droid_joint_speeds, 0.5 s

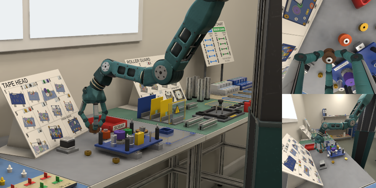R joints 33 24 70 16 -58 155, 515 -249 926, -1 0 -100, -98 20 1, 35, tips 0 -25 152, 23 13 152, -22 13 152. Torso joints 835. Base. Camera 201 1552 1401, 7 -98 -19, -100 -8 3

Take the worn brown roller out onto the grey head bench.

[-0.02, 0.09, -0.42, 0.06, 0.32, -0.10, 0.86, 0.000, 0.000, 0.000, 0.000, 0.000, 0.000, 0.000, 0.000, 0.000, 0.000, 0.000, 0.000, 0.000]
